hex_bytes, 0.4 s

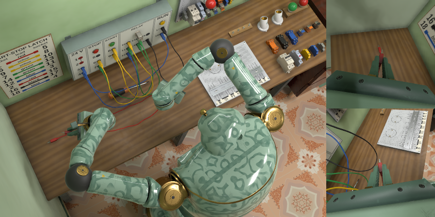R 219 1664 700, 35 74 57, 85 0 -52, 11. L -221 1676 485, -67 74 -4, -7 -1 100, 11. Base. Camera 2606, 9 94 34, 100 -10 0

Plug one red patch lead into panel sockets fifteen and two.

A11677793A1D8105A7FFF88DA5361A5A07FAAA0FFF800800800
